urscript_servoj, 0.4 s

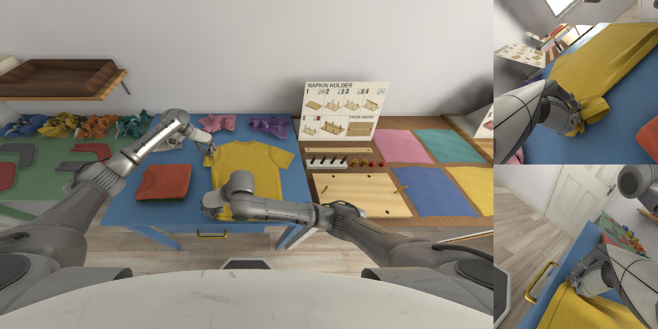R joints 30 17 -70 119 36 -70 -2, 357 127 799, 0 1 -100, -1 100 1, 0, tips 20 58 129, 25 63 137, 6 50 131, -11 53 132. L joints 42 37 -38 79 84 -74 -59, 658 200 805, 0 1 -100, -1 100 1, 0, tips 20 -55 130, 28 -63 136, 6 -58 134, -12 -54 131. Torso joints 761. Base. Head 0 54. Camera 129 2 1449, 58 0 -81, 0 -100 0
servoj([0.5235, 0.2993, -1.2264, 2.0737, 0.6255, -1.2160, -0.0286]) # right
rq_move(255) # right
set_thumb([0.020, 0.058, 0.129]) # right
set_index([0.025, 0.063, 0.137]) # right
set_middle([0.006, 0.050, 0.131]) # right
set_ring([-0.011, 0.053, 0.132]) # right
servoj([0.7253, 0.6447, -0.6564, 1.3860, 1.4603, -1.2976, -1.0331]) # left
rq_move(255) # left
set_thumb([0.020, -0.055, 0.130]) # left
set_index([0.028, -0.063, 0.136]) # left
set_middle([0.006, -0.058, 0.134]) # left
set_ring([-0.012, -0.054, 0.131]) # left
set_torso([0.761])
set_base([0.000, 0.000, 0.0000])
set_head([0.0014, 0.9432])

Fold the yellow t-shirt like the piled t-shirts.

servoj([0.5123, 0.3266, -1.2072, 2.1129, 0.6403, -1.1944, -0.0376]) # right
set_thumb([0.022, 0.081, 0.115]) # right
set_index([0.021, 0.035, 0.124]) # right
set_middle([0.006, 0.047, 0.129]) # right
set_ring([-0.011, 0.052, 0.132]) # right
servoj([0.7651, 0.6534, -0.6812, 1.4616, 1.4171, -1.3379, -0.9170]) # left
set_thumb([0.023, -0.080, 0.114]) # left
set_index([0.020, -0.037, 0.124]) # left
set_middle([0.006, -0.047, 0.129]) # left
set_base([0.000, 0.000, 0.0003])
